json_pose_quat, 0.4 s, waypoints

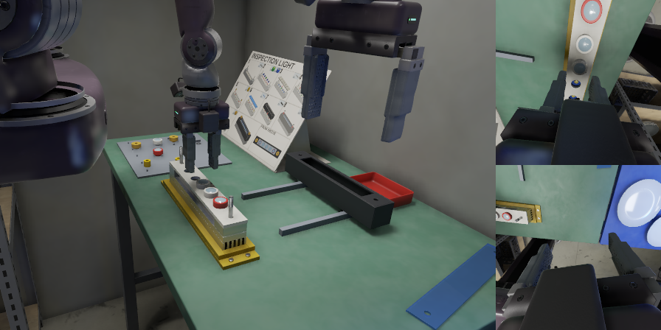R 381 -327 292, 0 1 -100, 31 -95 -1, 94. L 332 12 109, 0 0 -100, -100 -1 0, 39. Base. Camera 81 -643 405, 44 81 -39, 89 -46 5
{"right": {"position": [0.381, -0.327, 0.292], "rotation": [0.003, -0.988, -0.157, 0.000], "gripper": 0.094}, "left": {"position": [0.332, 0.012, 0.109], "rotation": [0.001, -0.711, 0.703, 0.000], "gripper": 0.039}, "base": [0.000, 0.000, 0.000]}

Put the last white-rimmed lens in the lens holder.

{"right": {"position": [0.381, -0.326, 0.293], "rotation": [0.002, -0.988, -0.157, 0.000]}, "left": {"position": [0.339, 0.171, 0.129], "rotation": [0.000, -0.711, 0.703, 0.001]}}
